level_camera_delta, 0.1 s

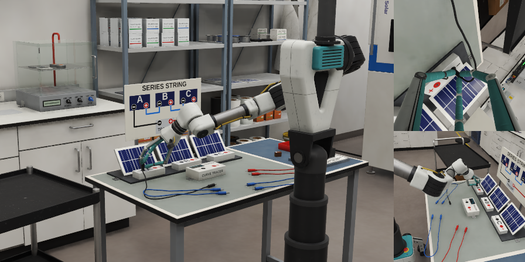R -208 616 2187, -66 72 22, -66 -69 29, 10, tips 0 -18 200, 7 3 199, -8 4 198. Base. Camera 687, 0 22 98, 100 -1 0

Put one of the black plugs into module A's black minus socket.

R499497501500500500499t500500500i487502496m513502497 B500500500
